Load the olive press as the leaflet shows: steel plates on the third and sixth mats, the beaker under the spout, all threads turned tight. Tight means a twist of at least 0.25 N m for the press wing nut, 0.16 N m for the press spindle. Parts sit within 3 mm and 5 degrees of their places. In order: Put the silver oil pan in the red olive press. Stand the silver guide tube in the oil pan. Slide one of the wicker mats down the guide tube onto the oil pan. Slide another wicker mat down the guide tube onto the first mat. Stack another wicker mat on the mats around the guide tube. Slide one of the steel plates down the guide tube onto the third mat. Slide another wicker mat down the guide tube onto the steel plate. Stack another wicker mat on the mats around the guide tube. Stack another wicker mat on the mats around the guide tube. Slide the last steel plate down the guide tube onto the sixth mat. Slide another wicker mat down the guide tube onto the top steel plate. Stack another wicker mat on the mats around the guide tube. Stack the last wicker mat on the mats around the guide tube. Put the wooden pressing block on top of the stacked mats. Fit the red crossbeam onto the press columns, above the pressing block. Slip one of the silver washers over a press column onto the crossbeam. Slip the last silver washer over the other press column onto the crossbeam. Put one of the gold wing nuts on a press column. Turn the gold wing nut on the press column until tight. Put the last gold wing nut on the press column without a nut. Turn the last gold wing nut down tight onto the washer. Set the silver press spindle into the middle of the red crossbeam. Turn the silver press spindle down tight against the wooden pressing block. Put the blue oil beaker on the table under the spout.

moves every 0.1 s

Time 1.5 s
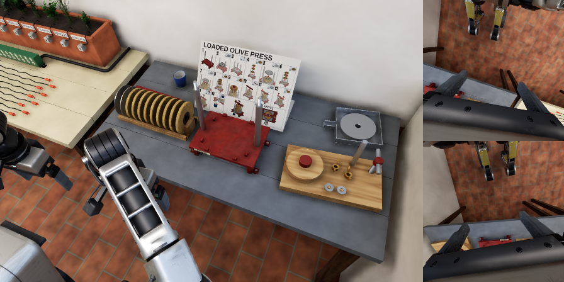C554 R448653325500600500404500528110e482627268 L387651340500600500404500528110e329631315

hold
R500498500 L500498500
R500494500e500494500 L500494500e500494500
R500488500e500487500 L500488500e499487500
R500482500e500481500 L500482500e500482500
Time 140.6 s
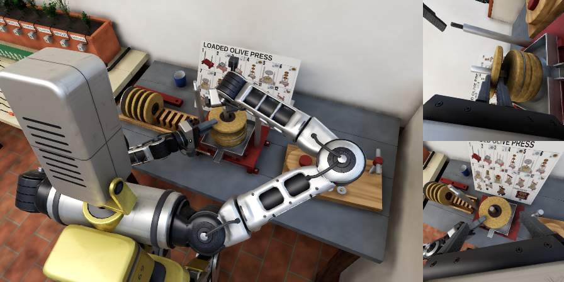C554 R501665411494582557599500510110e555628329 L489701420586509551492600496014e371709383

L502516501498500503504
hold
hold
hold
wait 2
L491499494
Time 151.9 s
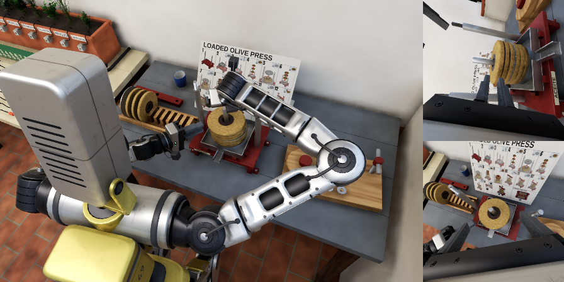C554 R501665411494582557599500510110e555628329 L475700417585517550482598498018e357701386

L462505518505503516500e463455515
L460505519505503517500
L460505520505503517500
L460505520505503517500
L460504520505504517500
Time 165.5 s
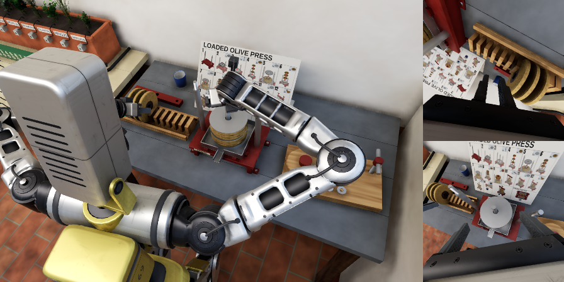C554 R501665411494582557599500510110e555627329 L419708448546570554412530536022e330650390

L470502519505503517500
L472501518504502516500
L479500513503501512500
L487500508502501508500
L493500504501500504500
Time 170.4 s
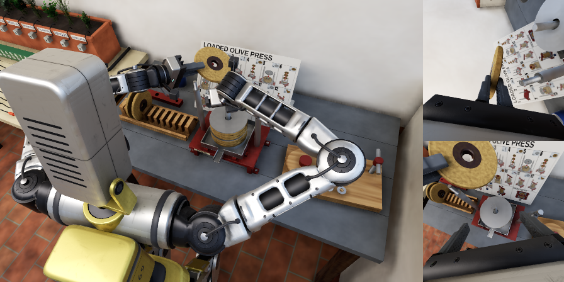C554 R501665411494582557599500510110e555628329 L483655439582525551461590518014e365648408

L520531467494499482500
L514537470494499482500
L509539472494499483500e507568484
L507538474494499484500e506563478
L505535476494499486500e506560472
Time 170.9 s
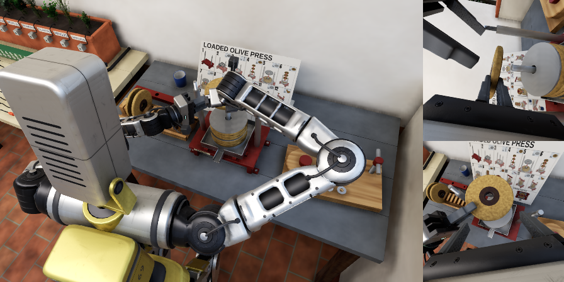C554 R501665411494582557599500510110e555628329 L489675424586506551491599505014e371684402

L504527482496500489500e505551471
L502517489498500493500e504537475
L501508496499500496500e503520485
hold
L500500500
hold
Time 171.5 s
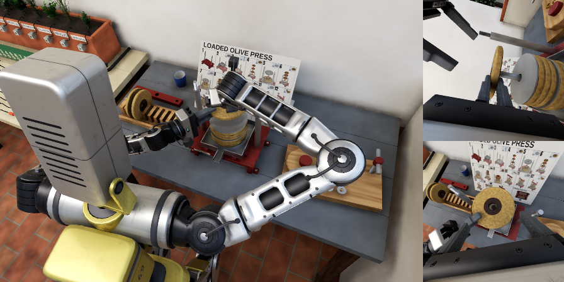C554 R501665411494582557599500510110e555628329 L489682419586500551500600501014e372700391

hold
hold
L500507501e502508493
L500515502500499501500e502515486
L500521502499499502500
L500523500497500503500
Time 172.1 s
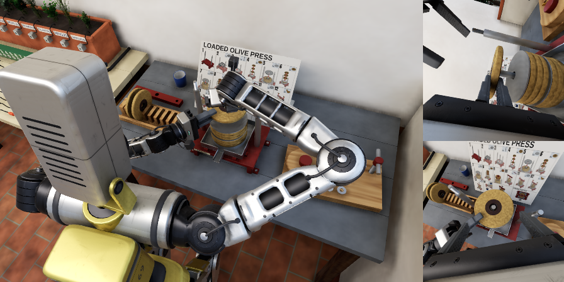C554 R501665411494582557599500510110e555627329 L489687420586501551499600500014e372705387

L500523500496500505500
L500520500496500507510
L500512500498500505504
hold
hold
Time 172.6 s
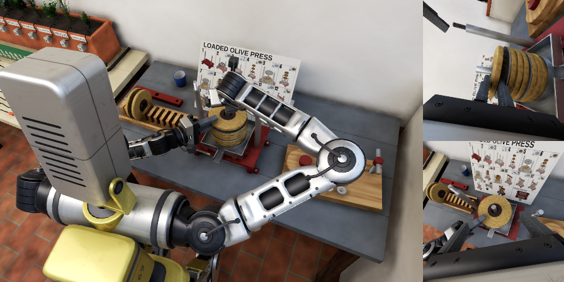C554 R501665411494582557599500510110e555627329 L489696420585511551490599495018e372704388

hold
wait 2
L491499494
L482497488
L479497487e479499496
L480497490500500501500
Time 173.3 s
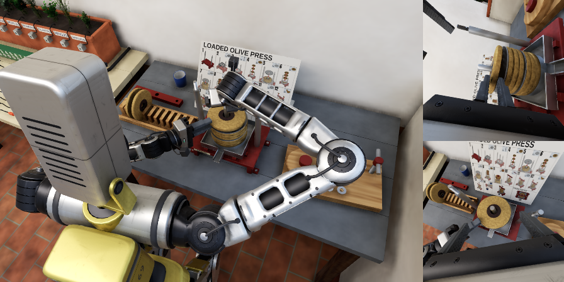C554 R501665411494582557599500510110e555628329 L484696417585511551490599495018e366704386

L479500497501501505500
L477503506503502510500
L473505512504503514500
L469505515505503517504e469458516
L467505517505503517500e470455513
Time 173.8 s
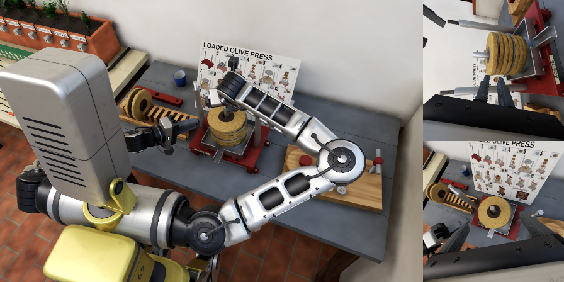C554 R501665411494582557599500510110e555628329 L469697420583525549470595502022e351690392

L466506517505503517500
L465506517504504517500
L465506517504504517500
L465505518505503517500
L465506518505503518500
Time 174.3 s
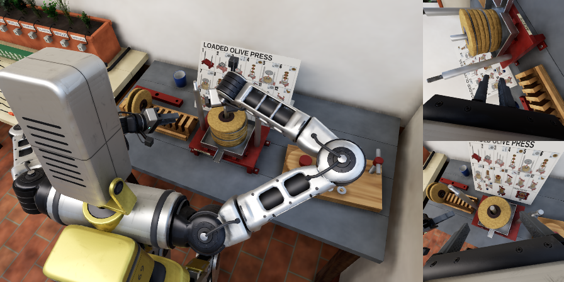C554 R501665411494582557599500510110e555628329 L450700430575546548442580514022e338670393

L465506518505503518500e486468496
L465506518505503517500
L465506518505503517500
L465506518505503517500
L465506518505503517500
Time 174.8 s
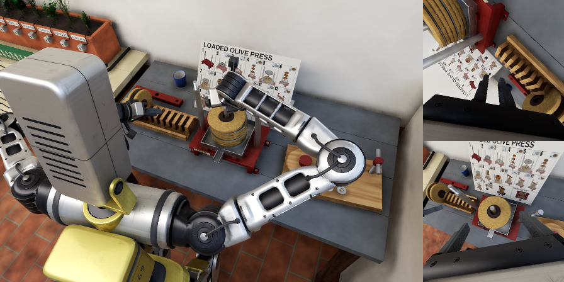C554 R501665411494582557599500510110e555628329 L431703441560562550421556526022e331656390

L465506518505504518500
L464506518505504518500
Re500500500 L464506519506503517500e495490495
L464506519506503517500
L465505519505503517500
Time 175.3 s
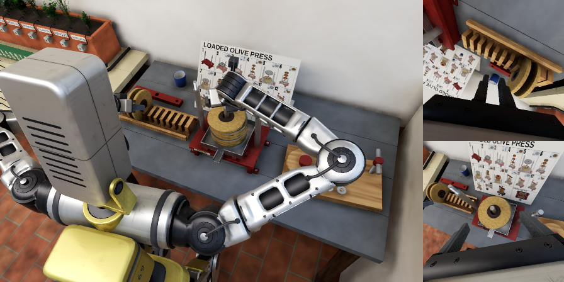C554 R501665411494582557599500510110e555628329 L413706450543572554411528535022e327651387

L467505519505503516500
L470504518505502514500
L477503513503502511500
L485502508502501507500
L493501504
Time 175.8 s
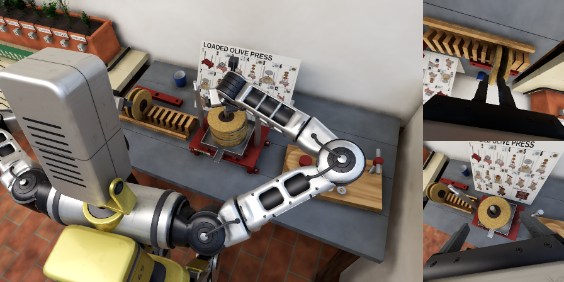C554 R501665411494582557599500510110e555628329 L397708460527576559409500541022e326651386

L498501501500500501500
L500500500
hold
hold
L503507506
L506515511501501500500
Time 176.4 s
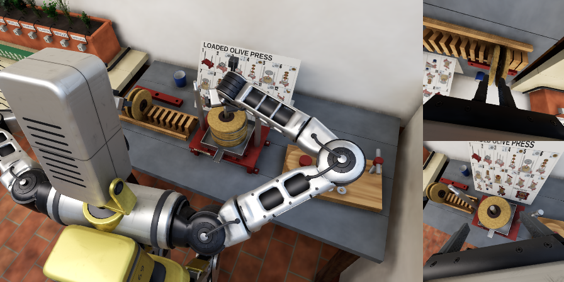C554 R501665411494582557599500510110e555628329 L397710461526577559409499541022e327651387

L506519514
L506518514e512504513
L505516513500500499500e511501511
L504514511e510503509
L503508506e506503505
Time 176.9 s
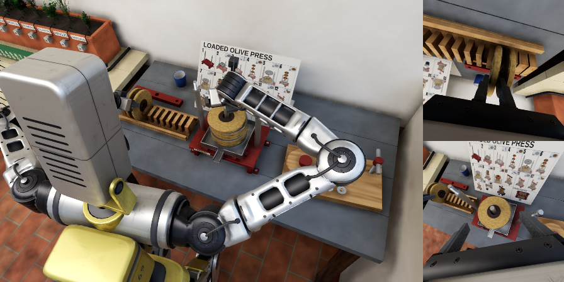C554 R501665411494582557599500510110e555628329 L400719468527576559409500542022e333653393

Le501501501
L500499500
L499500500500500500478
hold
hold
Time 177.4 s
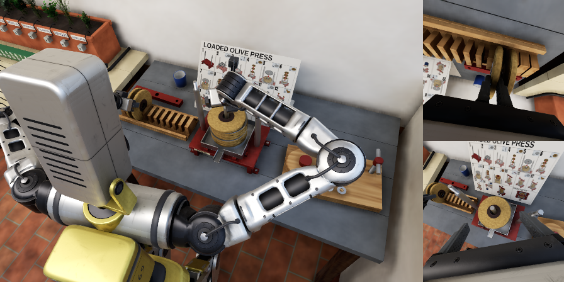C554 R501665411494582557599500510110e555628329 L401720469527576559409500542013e334654393

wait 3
L500498500
L500496500
L500494500
L500492500
L500479500
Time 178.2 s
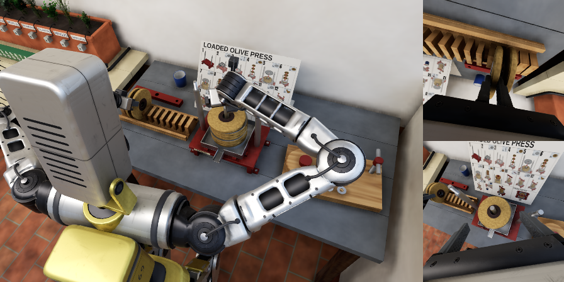C554 R501665411494582557599500510110e555628329 L401718469527576559409500542014e333653393

L501465499
L504458498
L509458498501501499500
L520458496501501494500
L531456493500500488500e504486502
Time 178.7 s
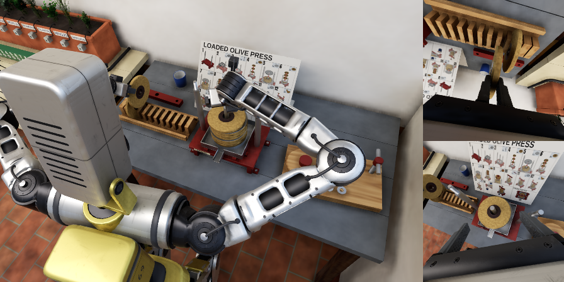C554 R501665411494582557599500510110e555628329 L405696467530575559410503543014e332647391

L537456491498499484500
L539457490497499482500
L541460489497499481500
L542460489497499481500
L543461489496499481500
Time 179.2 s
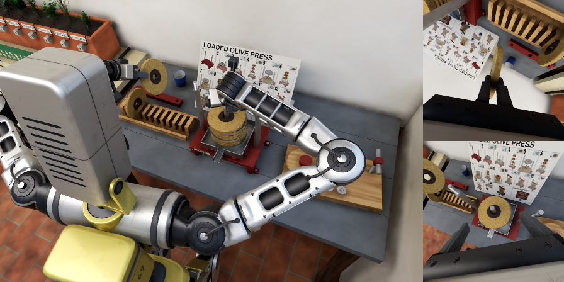C554 R501665411494582557599500510110e555628329 L427673461552565555415535539014e336642394

L544462489496499482500e513490508
L545465488496498482500
L546466486496498482500
L548470485496499481500
L549474484496498481500e523497512
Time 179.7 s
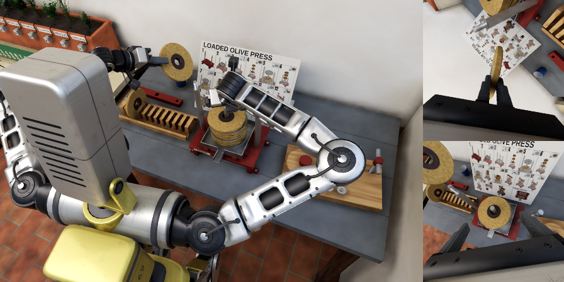C554 R501665411494582557599500510110e555628329 L452654453571549551432565532014e347638400

L550481482495498482500e526499513
L551489479494498482500e527508514
L548502477494498481500e528522515
L543514475494498481500
L535525473494499482500
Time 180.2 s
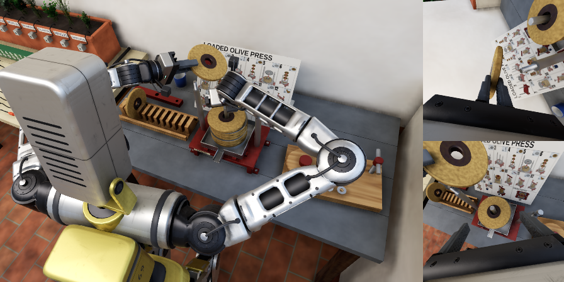C554 R501665411494582557599500510110e555627329 L478652441582529550457588520014e362646407

L527533473494499482500
L519538473493498481500
L514540473493498482500e513574485
L509540474494498483500e510570476
L506537475495498484500e508566469
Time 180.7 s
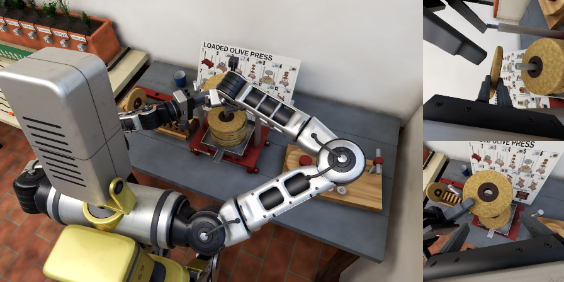C554 R501665411494582557599500510110e555627329 L488671427586510549485599507014e370684402

L503528481496499489500e507553469
L502518488497499493500e506537474
L501509495e504520485
L501503498
hold
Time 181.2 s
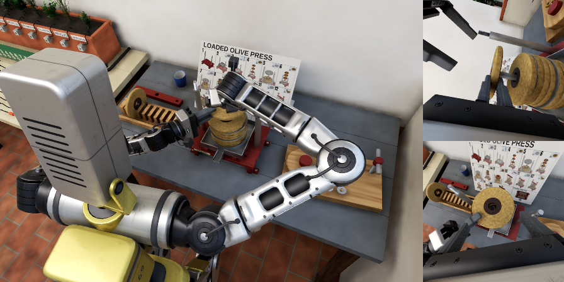C554 R501665411494582557599500510110e555628329 L489683419586500551499600501014e372702391

hold
hold
L499507500500501499500e499508491
L498514501e499515485
L499518501499500501500e500511489
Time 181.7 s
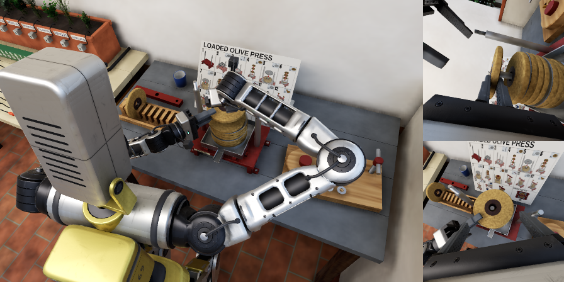C554 R501665411494582557599500510110e555628329 L489687420586500550500600500014e372705388

L501517501498499504500e501503497
L502514500497500505500
L502511501496500506510
L501507501497500504504
hold
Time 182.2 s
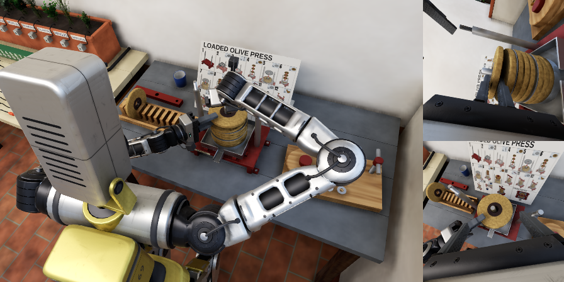C554 R501665411494582557599500510110e555628329 L490693420586510550491599495018e372703389

hold
hold
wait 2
L491499495
L482497489
L479497487500500501500
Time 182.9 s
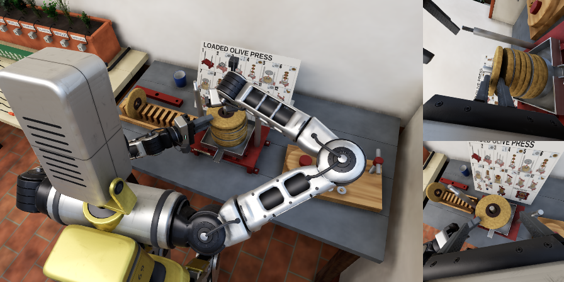C554 R501665411494582557599500510110e555628329 L485692417586511550491599495018e369704388

L480498489501500502500
L478501498502501505500e476486505
L474505507503502510504
L469507514504503514500
L466508517505503517500
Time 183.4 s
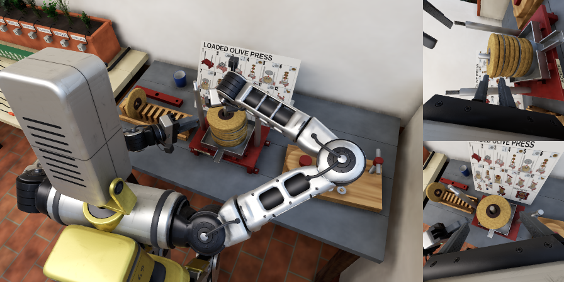C554 R501665411494582557599500510110e555628329 L470694420584522549474596501022e354694391

L464508519505503517500
L463508520505504517500e469455505
L462508520505504517500e472454502
L462508520505503517500
L462508520505503517500
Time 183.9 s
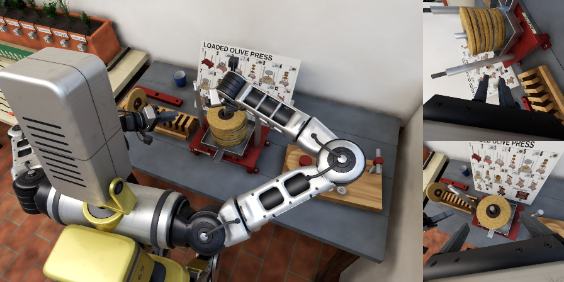C554 R501665411494582557599500510110e555628329 L450698431577543547445582514022e338671393

L462508520505503517500
L462508519505503517500
L462508519505503517500
L462508520505503517500e490477493
L462508520505503518500
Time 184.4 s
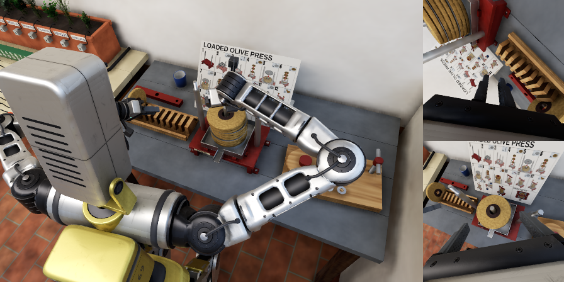C554 R501665411494582557599500510110e555628329 L429703443563560549424559526022e329657389

L462507519506503518500
L461507519506503517500
L461507520505503517500
L462507520505503517500
L463506520505504517500
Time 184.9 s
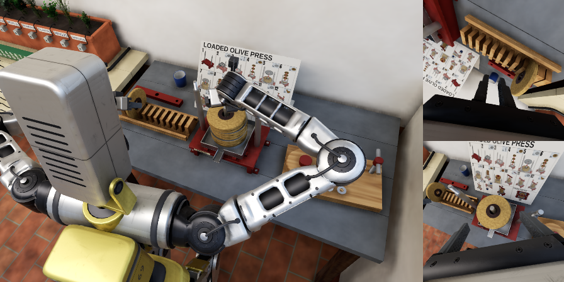C554 R501665411494582557599500510110e555628329 L410706453547571553412532535022e325652385

L462506519505503517500
L464505519506503516500e498495497
L468505518505503515500e499496499
L475504513503502511500e501497500
L484502508502501507500
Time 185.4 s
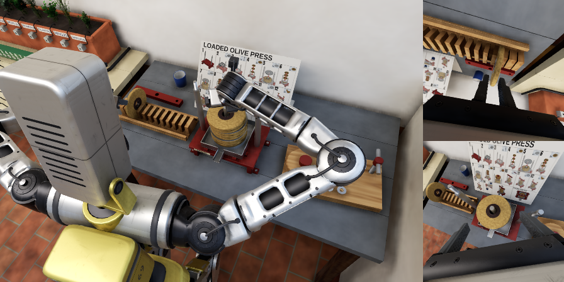C554 R501665411494582557599500510110e555628329 L392709463529576558409504542022e324650384

L493500504
hold
hold
L500500500
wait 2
L503508505501499501500
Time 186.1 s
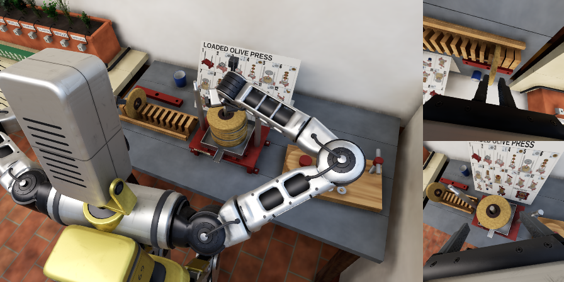C554 R501665411494582557599500510110e555628329 L390709465527576559409500542022e324650384

L505515510
L506517512
L505516512
L505515511
L504513510
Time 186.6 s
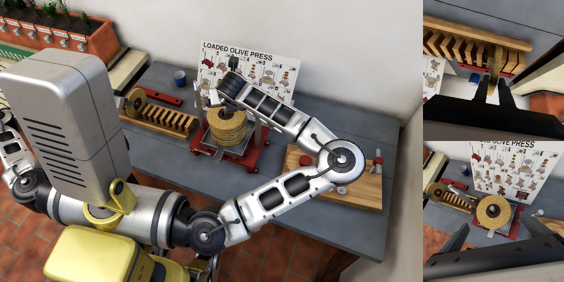C554 R501665411494582557599500510110e555628329 L393718471526576559409499541022e330653390

L502508506
hold
hold
L501499500500500500478
hold
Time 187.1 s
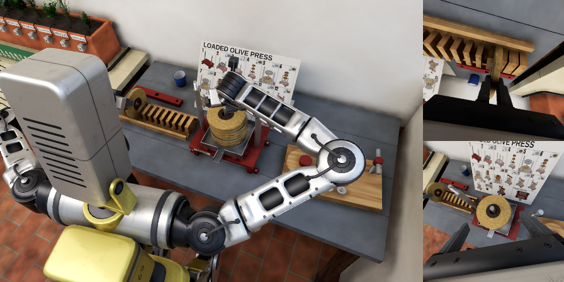C554 R501665411494582557599500510110e555628329 L394720472526576559409499541013e331654391

hold
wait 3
L500498500
L500496500
L500494500
L500492500
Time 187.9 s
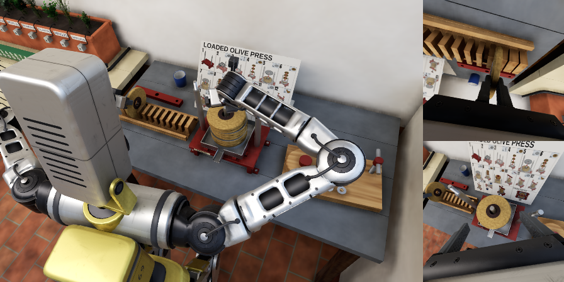C554 R501665411494582557599500510110e555628329 L394718472526576559409499541014e331653391

L500480500
L500467500
L502465500500500499500
L507470499500500497500e498488497
L521473497500500492500
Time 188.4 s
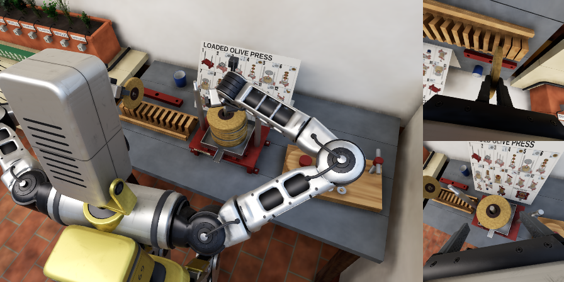C554 R501665411494582557599500510110e555628329 L395704471528576559409501541014e330648389

L535471495500500488500
L544469493500500485500
L548468493499500484500
L548468493498500484500
L547467493498500484500e514492511
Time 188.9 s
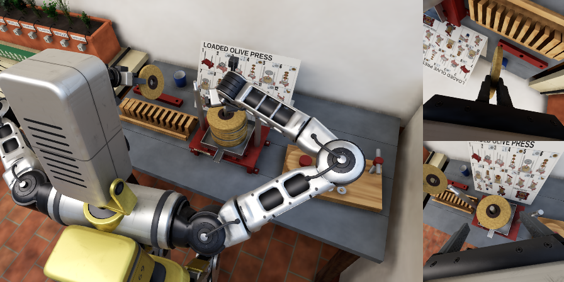C554 R501665411494582557599500510110e555628329 L421686467549567556413530540014e335646393

L547466492499500484500e515491511
L547466492499499484500e516493511
L547467491497499484500e517495511
L546466491497499483500e520495512
L546466491497499483500e520495511
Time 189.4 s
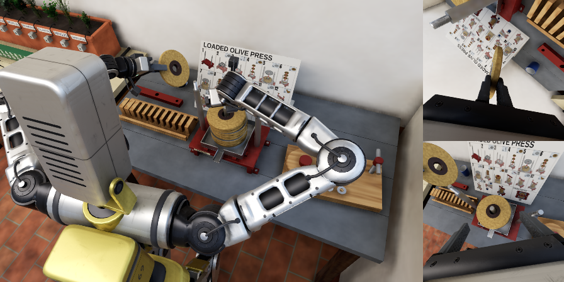C554 R501665411494582557599500510110e555627329 L444669462565554554424554537014e345642399

L546466490496499484500
L546467488496499484500
L546469486496499483500
L546474482495499483500
L546481477495499483500e526506510
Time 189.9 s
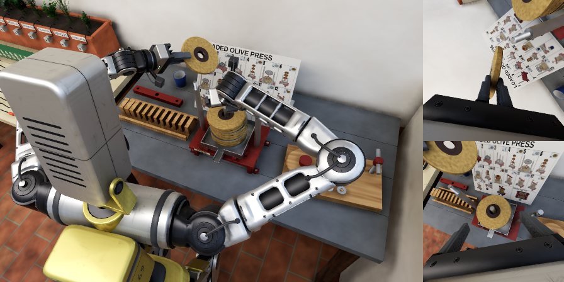C554 R501665411494582557599500510110e555628329 L470652454578537551444578529014e359642405

L541495471495498483500e522518509
L534511466494498483500e520538509
L525525465493499483500e514555504
L517534466493499483500e511562498
L511540468493499483500
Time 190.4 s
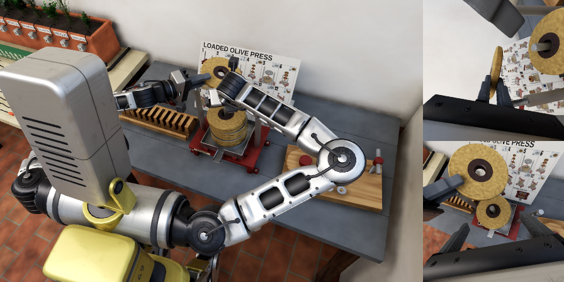C554 R501665411494582557599500510110e555627329 L486660435585518550470594516014e369663408

L509540470493499483500
L506538472493498484500
L505536475494498486500e507560469
L504528481496499489500e506547470
L503518488497500493500e506536473
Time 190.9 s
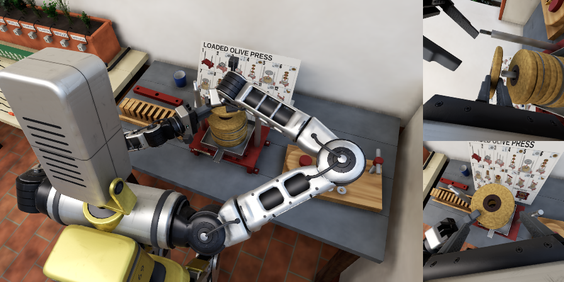C554 R501665411494582557599500510110e555628329 L489681420586501551498600501014e372698393

L501509494
L500503498500500499500
hold
hold
L500499500
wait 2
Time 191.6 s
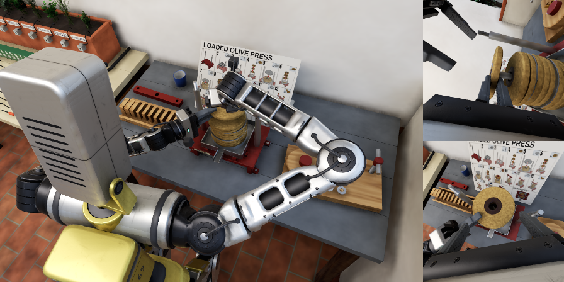C554 R501665411494582557599500510110e555628329 L489683420586501551499600501014e373703389

L498505499500500499500
L497511499
L498514500499499501500
L500513501498499503500
L503508500497500505500
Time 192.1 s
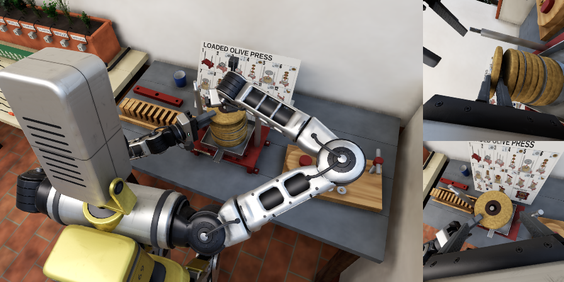C554 R501665411494582557599500510110e555628329 L489688420586503552497600499014e372705387

L503503501496501507510
L502501501497500505504
hold
hold
L500500500
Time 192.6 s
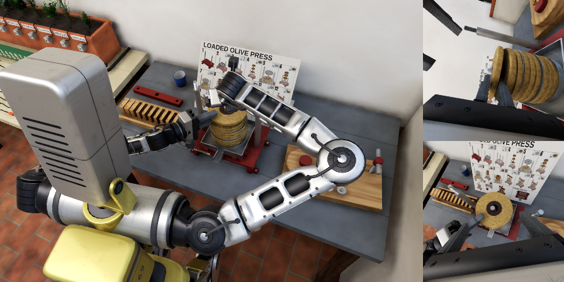C554 R501665411494582557599500510110e555628329 L489689420585511551490599495018e373701391

hold
hold
hold
hold
L491498494e490498500
L482497488
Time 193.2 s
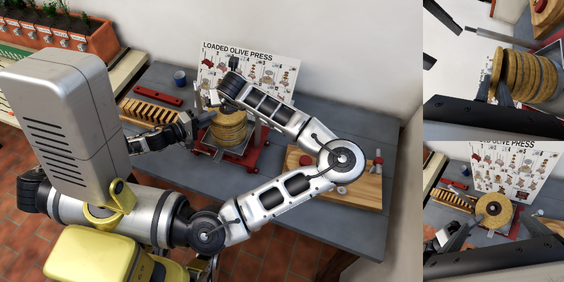C554 R501665411494582557599500510110e555628329 L488689419585511551490599495018e371701391

L479497487
L481499488501500499500
L488506493502500496500
L496513498503500494500
L502514502504500494500
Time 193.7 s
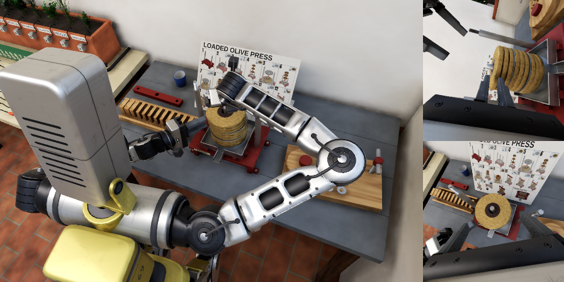C554 R501665411494582557599500510110e555628329 L480691414586505551495600497018e363706384

L504511502504500495500
L506506504e507511488
L508502505e509506496
L508501505e508502501
L506500504e506501502
